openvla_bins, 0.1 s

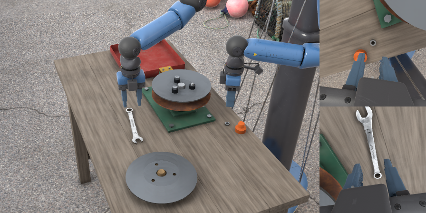R -102 -17 1526, -1 81 59, -98 12 -17, 42. L 260 -22 1537, 0 81 59, 14 -58 80, 30. Base. Camera 994, 1 -81 -58

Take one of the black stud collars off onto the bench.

132 125 128 128 133 132 114 128 128 128 128 128 128 82 128 128 128
